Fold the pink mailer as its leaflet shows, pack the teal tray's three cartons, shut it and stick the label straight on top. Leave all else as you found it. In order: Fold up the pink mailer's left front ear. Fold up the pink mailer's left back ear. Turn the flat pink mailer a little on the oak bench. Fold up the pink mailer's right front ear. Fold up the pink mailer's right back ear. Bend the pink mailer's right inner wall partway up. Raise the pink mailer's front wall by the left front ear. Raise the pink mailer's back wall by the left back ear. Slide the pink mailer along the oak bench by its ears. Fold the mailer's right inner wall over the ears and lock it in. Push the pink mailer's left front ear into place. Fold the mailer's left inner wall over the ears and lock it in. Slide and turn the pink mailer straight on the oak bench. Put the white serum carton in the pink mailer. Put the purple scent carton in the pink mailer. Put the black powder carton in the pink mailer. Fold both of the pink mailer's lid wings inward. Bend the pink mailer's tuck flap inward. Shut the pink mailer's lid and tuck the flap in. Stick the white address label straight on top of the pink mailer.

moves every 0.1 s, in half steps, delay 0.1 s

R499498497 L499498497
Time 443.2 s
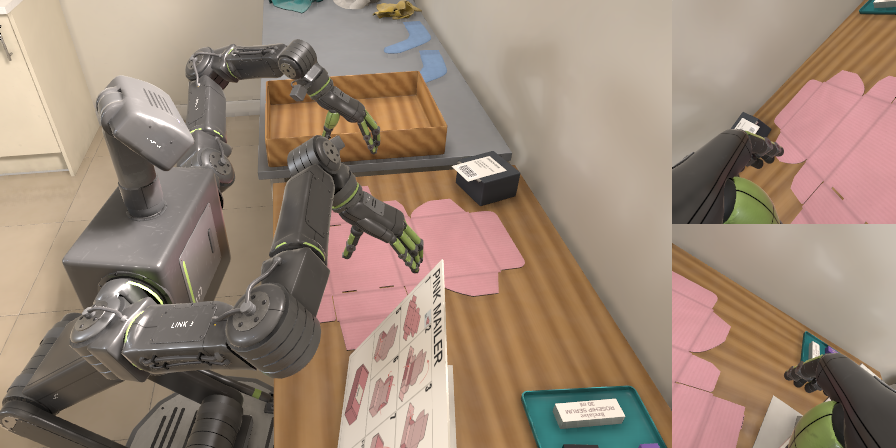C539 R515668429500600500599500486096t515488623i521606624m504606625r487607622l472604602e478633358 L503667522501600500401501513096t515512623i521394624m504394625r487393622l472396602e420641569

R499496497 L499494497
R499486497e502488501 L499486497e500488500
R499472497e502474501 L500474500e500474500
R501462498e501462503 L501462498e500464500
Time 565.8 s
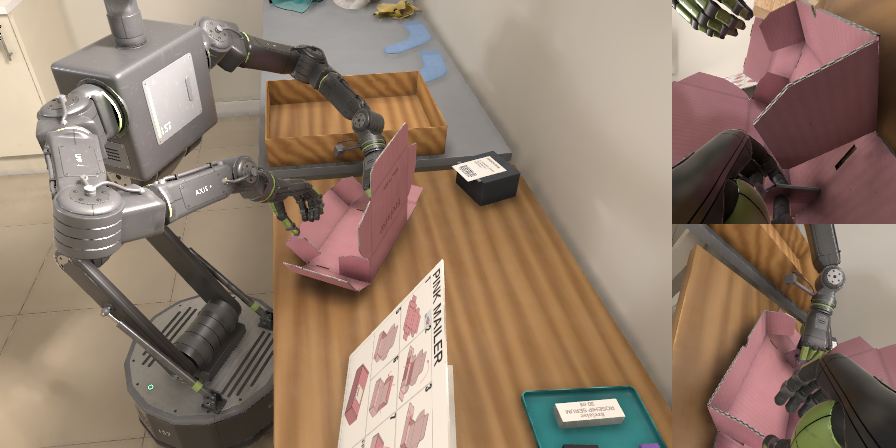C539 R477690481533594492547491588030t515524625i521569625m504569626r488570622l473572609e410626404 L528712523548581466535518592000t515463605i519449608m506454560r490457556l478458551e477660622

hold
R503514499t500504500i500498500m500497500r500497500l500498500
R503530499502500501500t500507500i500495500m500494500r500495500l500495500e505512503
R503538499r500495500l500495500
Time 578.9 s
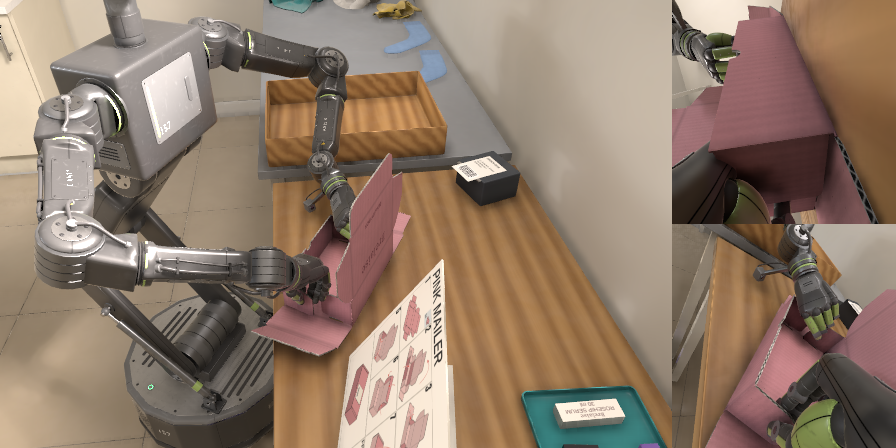C539 R478708444506600508546490588000t517537624i521549625m505548625r488547620l473549609e400636401 L516711491579549464532518593000t515463605i519449608m506455562r490457556l478458551e492654598

Rt503529487i498484492m500491495r501496498
Rt501510497i499494498m500497499r500499499
R498516503t500499500i500501500m501501500r500501500l500501500
Rt500497500i500503500m502503500r500503500l500504500
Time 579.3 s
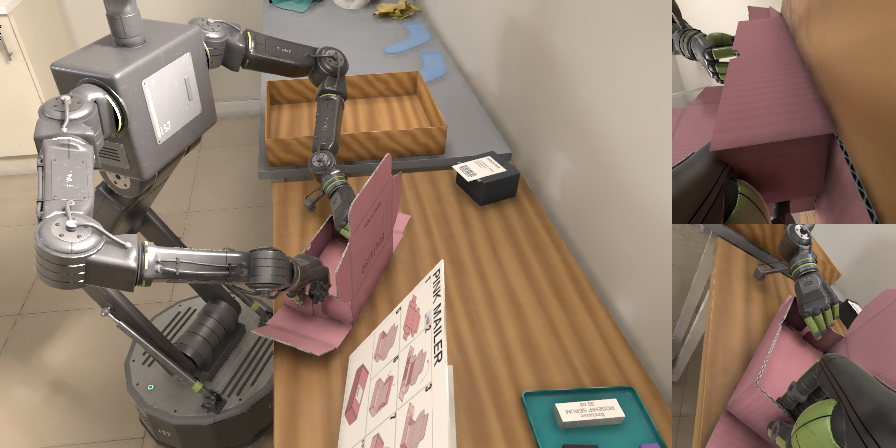C539 R478708444506599508546490588000t517537624i521549625m502548625r488547620l473549609e400636401 L516711491579550464532517593000t515463605i519449608m506455562r490457556l478458551e492654598

Rt500496499i500505500m500505499r500505500l500505500
Rt499485499i501521499m501518500r498523501l498520501
Rt499473500i500526501m500528501r499538501l499529500
Rt499482501i500520500m500522501r500526501l500524500
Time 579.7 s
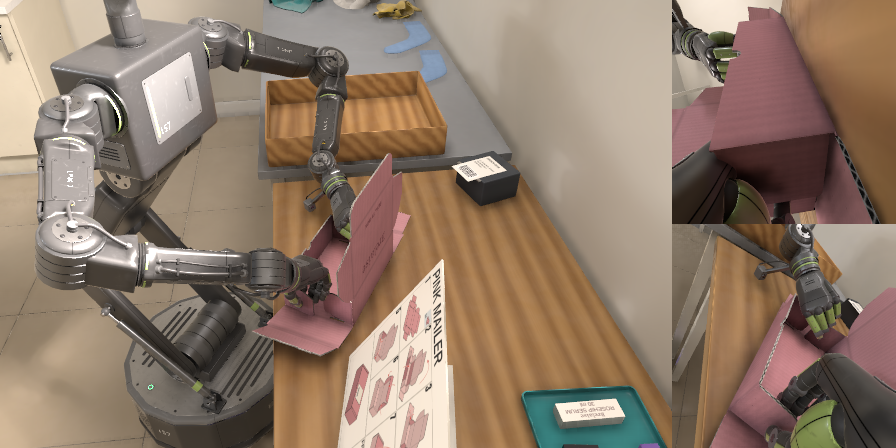C539 R478710445505600508546490588012t516530623i521557625m504556625r488555620l472557610e400637401 L517711491579550464532517593000t515463605i519449608m506455562r490457556l478458551e492654598

Rt499494501i499511500m500513500l501514499
Rr500500501l501508499
Rt500502500l501506499
Rr500499500
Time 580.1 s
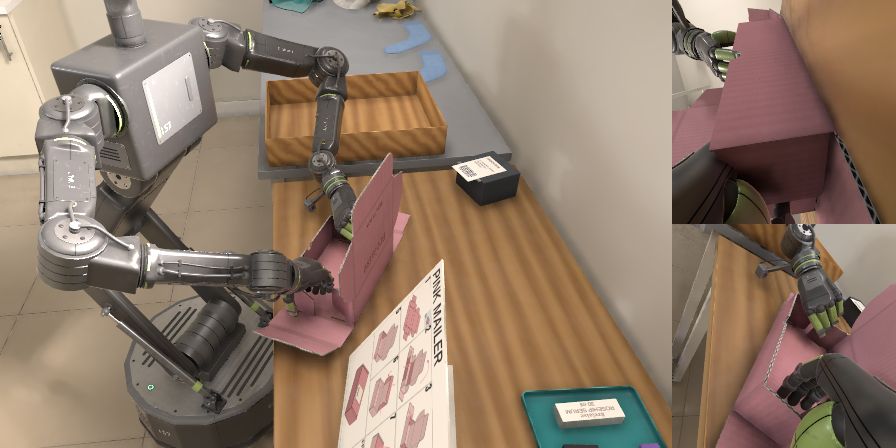C539 R478710445504600508547491588050t515513625i521579625m504579626r488581621l473582609e401637401 L517711491579550464532517593000t515463605i519449608m506455562r490457556l478458551e492654598

Rl500499500
Rl499497500
hold
hold
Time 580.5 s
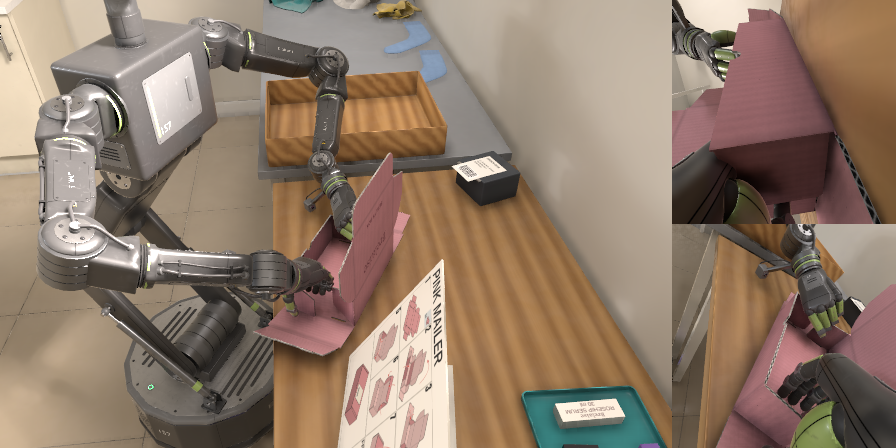C539 R478710445504600508547491588050t515514624i521579625m504580626r488580621l473584609e401637401 L517711491579550464532517593000t515463605i519449608m506455562r490457556l478458551e492654598

R502496501
R502474501
R504452500
R506440499
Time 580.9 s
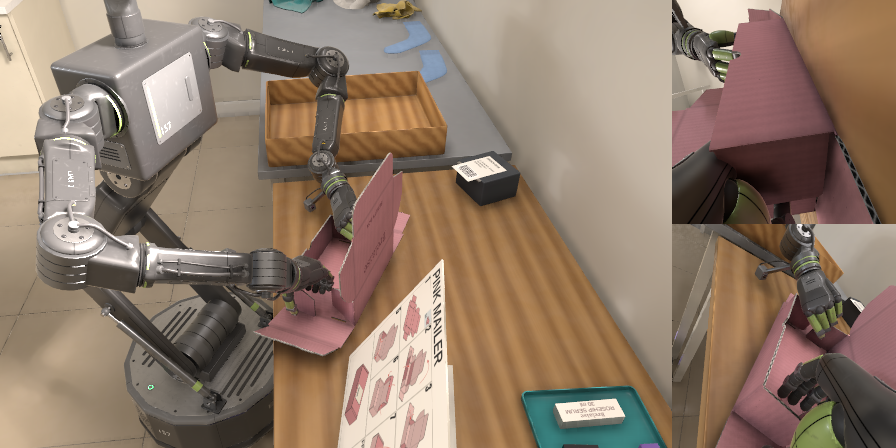C539 R478708445504600508546491588050t515514624i521579625m504580626r488580621l473582609e400636401 L517711491579550464532517593000t515463605i519449608m506455562r490457556l478458551e492654598

R506436499
R504432498e493470496
R500434488503500499500e487468494
R491436461513504494500
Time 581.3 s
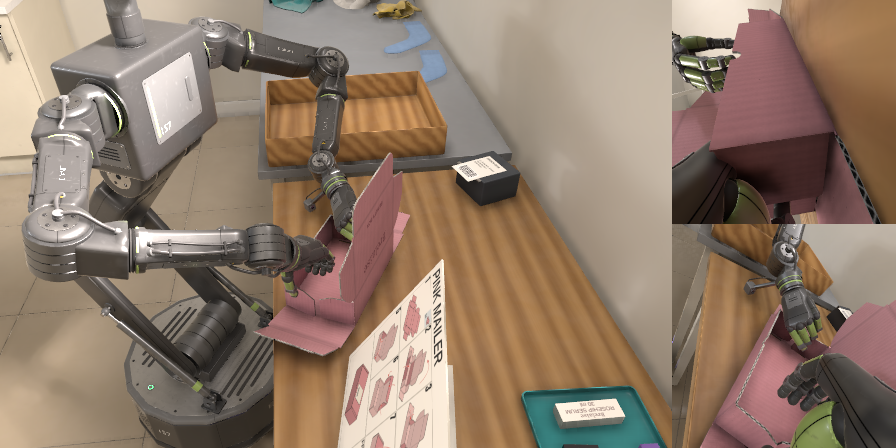C539 R479694444505600508546491588050t515514624i521579625m504580626r488580621l473582609e399630400 L517711491579550464532517593000t515463605i519449608m506455562r490457556l478458551e492654598

R482442434521506489500
R480454431521506489500
R485468445517504492500
R494482472510502495500
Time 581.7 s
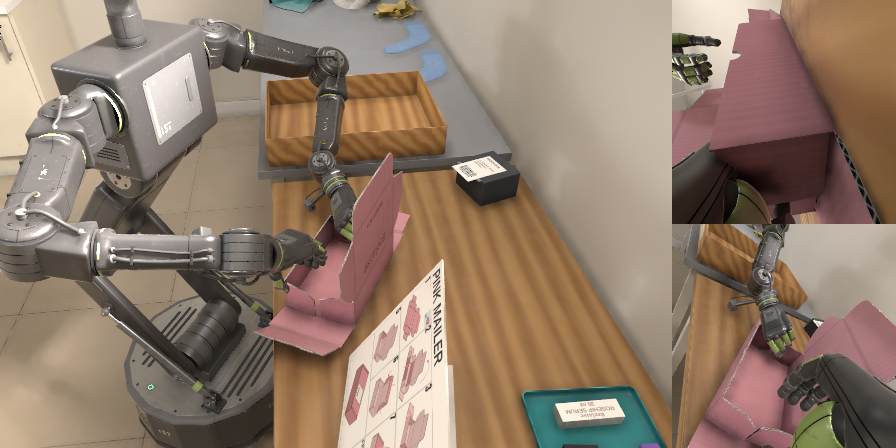C539 R475682433512597520548477584050t515514624i521579625m504580626r488580621l473582609e388629398 L517711491579550464532517593000t515463605i519449608m506455562r490457556l478458551e492654598

hold
hold
hold
R502500501
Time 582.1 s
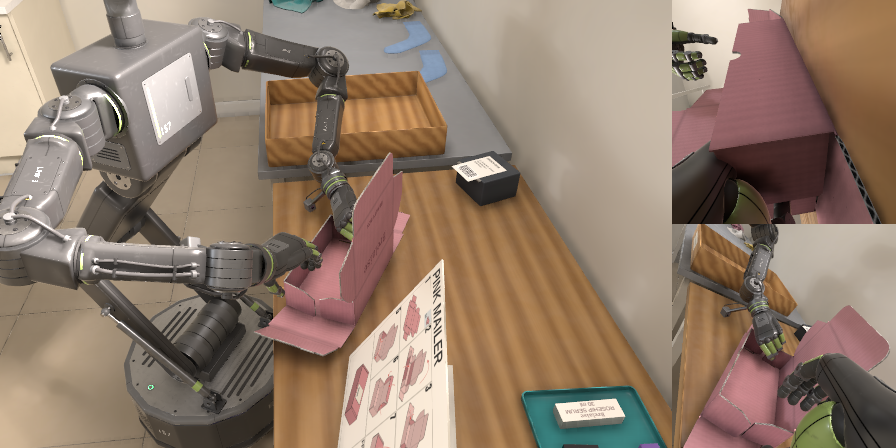C539 R474680429514596524549472583050t515514624i521579625m504580626r488580621l473582609e386630398 L517711491579550464532517593000t515463605i519449608m506455562r490457556l478458551e492654598

hold
R499506487
R490516463503500499500
R480528438506498499500e488510500
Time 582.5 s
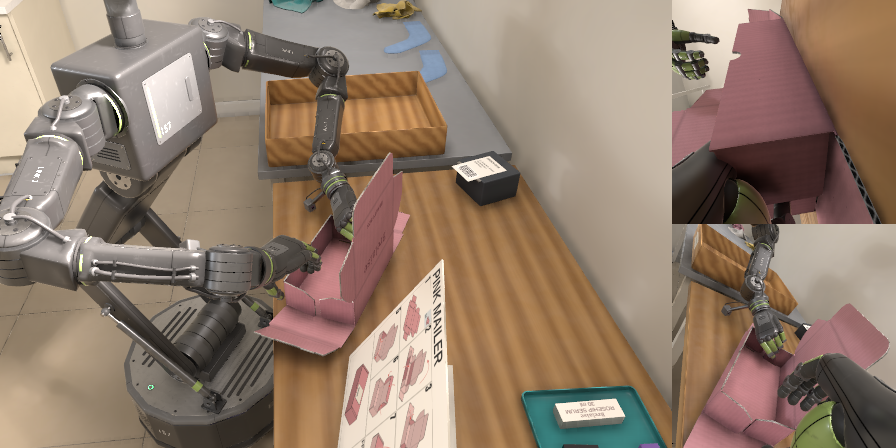C539 R474681427514596524548472583050t515514624i521579625m504580626r488580621l473582609e386630398 L517711491579550464532517593000t515463605i519449608m506455562r490457556l478458551e492654598

R473536419507496497500e494516501
R472540409508496495500e503522502
R473542407508496495500e513528506
R476552419507496497500e524544510
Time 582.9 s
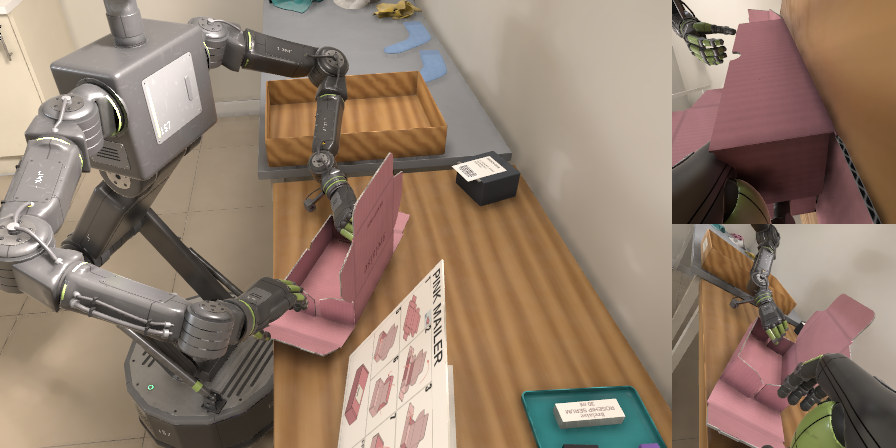C539 R468689409517594530546466582050t515514624i521579625m504580626r488580621l473582609e385634398 L517711491579549464532517593000t515463605i519449608m506454562r490457556l478458551e492654598

R483562437507496497500e537556516
R491576466504498498500e538566519
R500582496504500498500e534564521
R509566520503500499500e519550519
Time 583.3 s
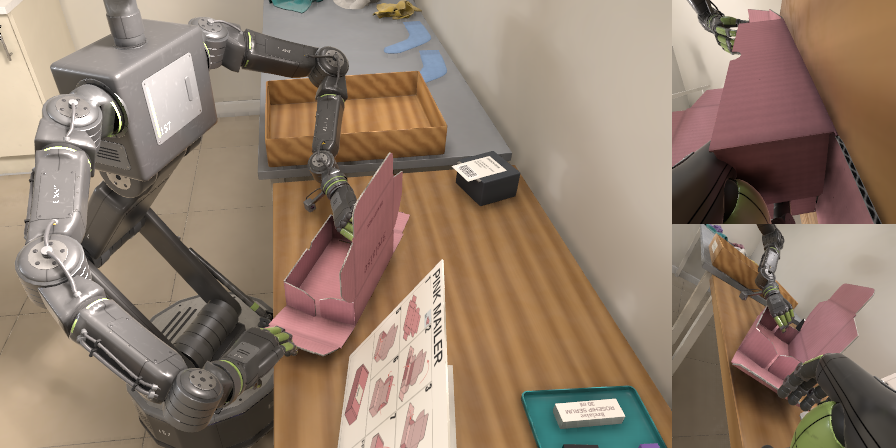C539 R464703397519592535543460581050t515514624i521579625m504580626r488580621l473582609e392646401 L517711491579549464532517593000t515463605i519449608m506454562r490457556l478458551e492654598

R517532537e498528511
R519498541500500500500
R516472534
R515462533
